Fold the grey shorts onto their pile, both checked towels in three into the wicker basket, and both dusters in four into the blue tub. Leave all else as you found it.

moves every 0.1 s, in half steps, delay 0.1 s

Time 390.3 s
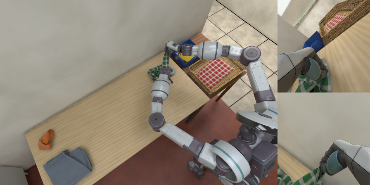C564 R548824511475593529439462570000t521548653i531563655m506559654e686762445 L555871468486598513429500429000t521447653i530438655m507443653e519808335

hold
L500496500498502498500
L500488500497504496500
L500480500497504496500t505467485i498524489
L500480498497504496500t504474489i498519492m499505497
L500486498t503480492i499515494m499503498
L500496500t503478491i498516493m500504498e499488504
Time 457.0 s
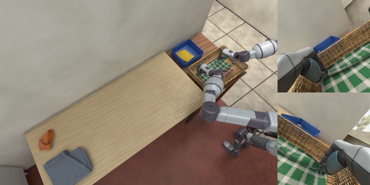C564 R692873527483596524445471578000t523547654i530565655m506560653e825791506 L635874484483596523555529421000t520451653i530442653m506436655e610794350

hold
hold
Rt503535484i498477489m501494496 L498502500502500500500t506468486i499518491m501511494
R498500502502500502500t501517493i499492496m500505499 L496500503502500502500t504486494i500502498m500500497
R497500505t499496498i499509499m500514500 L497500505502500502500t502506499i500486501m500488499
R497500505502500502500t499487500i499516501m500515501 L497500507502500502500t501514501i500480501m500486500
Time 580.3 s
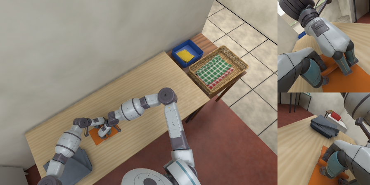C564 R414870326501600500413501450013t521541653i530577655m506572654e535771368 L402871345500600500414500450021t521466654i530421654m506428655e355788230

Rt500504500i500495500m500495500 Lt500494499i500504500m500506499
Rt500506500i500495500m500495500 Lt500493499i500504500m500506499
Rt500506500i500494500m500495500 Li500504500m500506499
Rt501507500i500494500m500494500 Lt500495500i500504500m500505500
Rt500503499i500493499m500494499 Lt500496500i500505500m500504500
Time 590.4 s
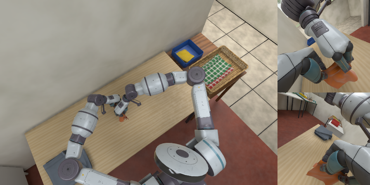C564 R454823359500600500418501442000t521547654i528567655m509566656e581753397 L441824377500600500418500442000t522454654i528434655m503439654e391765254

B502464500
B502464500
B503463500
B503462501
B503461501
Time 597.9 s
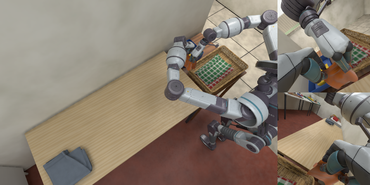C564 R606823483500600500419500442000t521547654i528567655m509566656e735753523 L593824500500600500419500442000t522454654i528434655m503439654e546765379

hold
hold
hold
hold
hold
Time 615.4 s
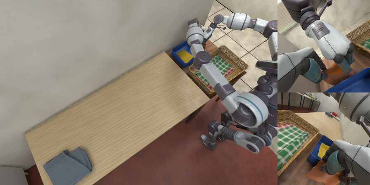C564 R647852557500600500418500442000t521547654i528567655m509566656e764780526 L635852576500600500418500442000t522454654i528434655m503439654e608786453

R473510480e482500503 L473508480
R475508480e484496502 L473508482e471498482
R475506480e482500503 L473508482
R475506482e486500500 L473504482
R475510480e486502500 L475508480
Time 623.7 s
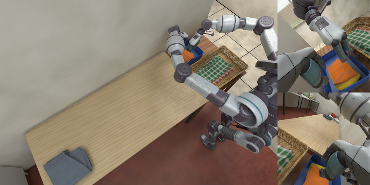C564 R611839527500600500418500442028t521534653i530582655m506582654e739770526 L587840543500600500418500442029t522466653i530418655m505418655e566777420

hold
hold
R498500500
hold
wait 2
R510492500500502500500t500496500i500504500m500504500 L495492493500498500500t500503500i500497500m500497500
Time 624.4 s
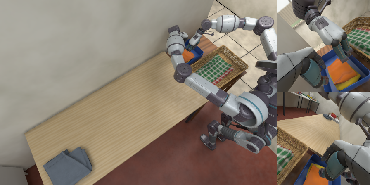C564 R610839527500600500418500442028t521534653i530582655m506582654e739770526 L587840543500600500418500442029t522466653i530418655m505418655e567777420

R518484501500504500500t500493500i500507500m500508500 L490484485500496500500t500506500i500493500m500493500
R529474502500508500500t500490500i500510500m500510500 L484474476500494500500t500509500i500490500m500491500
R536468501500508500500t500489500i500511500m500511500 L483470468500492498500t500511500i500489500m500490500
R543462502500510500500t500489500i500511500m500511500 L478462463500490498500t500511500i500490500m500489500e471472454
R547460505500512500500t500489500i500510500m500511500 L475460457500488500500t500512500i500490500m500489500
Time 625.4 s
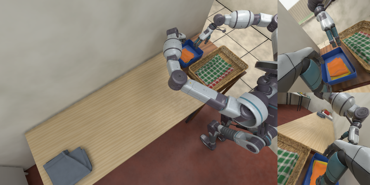C564 R630823529499600500409499458087t521505653i530612655m506612655e762761524 L578824525500600500430500429087t521495654i530388655m505388655e554768399

R545478505500522498500t500489500i500510500m500510500e533492493 L486480449498478498500t500511500i500490500m500490500e476478437
R544472508500522500500t500489499i500510499m500510500e554482486 L486472449500478498500t500511499i500489499m501490500e480472434
R544476508500522500500t501491499i500509499m500509500 L488474447500478500500t500509498m501490499e482470434
R544474508500524500500 L490472447500478500500i500495499m500493500e484474436
R539474506500522500500 L492472449500478500500t500503499e487470431
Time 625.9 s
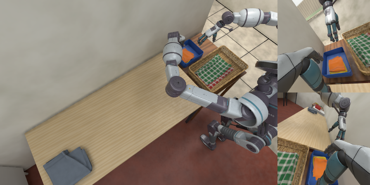C564 R641816531500600500403500477119t521488652i530629654m505628655e776756521 L574817512500600500446500416119t521512652i530372654m506372654e548759382

R540478508500522500500t500499500 L494478446500478498500m500499500
R538480508500522500500 L494478448500478498500
R535480507500522500500 L494478450500478500500
R533482505500522500500 L497480452498478500500
R531484505500524498500 L501480453498478500500
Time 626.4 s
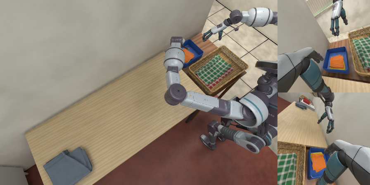C564 R652810532499600500400499498119t521486652i530630653m505630655e788753516 L572811499500600501464501407119t521514652i530371654m506370654e545753365

R527484504500524498500 L502484457500478500500e500476449
R525486502500522500500 L502486459500478500500
R520486501500522500500 L504486463500478500500
R520488499500522498500e521510493 L507488465498476500500
R518488499500522500500e519512493 L507488469498478500500
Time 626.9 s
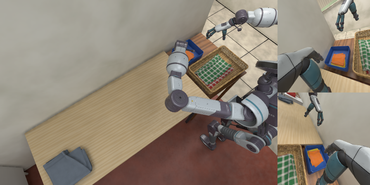C564 R658806533500600500402500519119t522486652i530630653m505630655e797752512 L573806488500600501485501401119t521514652i530371654m506370654e545747351

R516490500502522500500 L506488471500478500500
R516488500502522500500 L508488471500478500500
R514488498500522500500e512506496 L507490469500478500500e498510474
R514490498500522500500e512516498 L508490471500478500500
R510494498500522498500 L508494474498478498500
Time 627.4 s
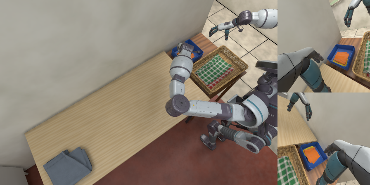C564 R663803532499600500408500539119t522486652i530630653m505630655e801753510 L575803479500600501506501400119t521514652i530371654m506370654e545746343

R510494498500522498500 L509492478498478500500e500502486
R508494499500520500500 L509494480500480500500e497514490
R506494497500516500500 L507498483500484500500e497514492
R504496497500512500500 L506498487500488500500e499504496
R502500498500508500500 L505500493498492500500
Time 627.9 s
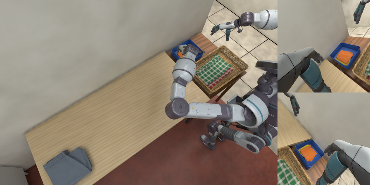C564 R665802532500600500416500555119t522486652i530630653m505630655e802754510 L577802474500600500523500403119t521514652i530371654m506370654e545748339

R500498500502506500500 L504498497
L502500500500498500500
hold
L500500500500500500500
L500500500
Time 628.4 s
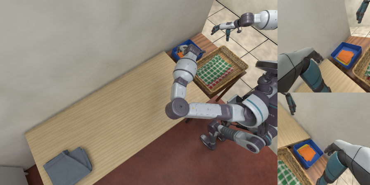C564 R665801532500600500418500558119t522486652i530630653m505630655e802753510 L577801473500600500527500404119t521514652i530371654m506370654e545748339

hold
hold
hold
hold
hold
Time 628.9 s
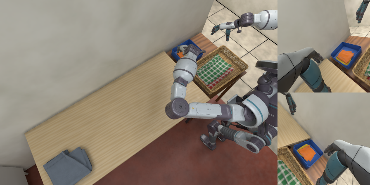C564 R665801532500600500418500558119t522486652i530630653m505630655e802753510 L577801473500600500526500404119t521514652i530371654m506370654e545748339

hold
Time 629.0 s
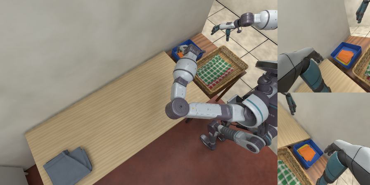C564 R665801532500600500418500558119t522486652i530630653m505630655e802753510 L577801473500600500526500404119t521514652i530371654m506370654e545748339

hold
hold
hold
hold
hold
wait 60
done
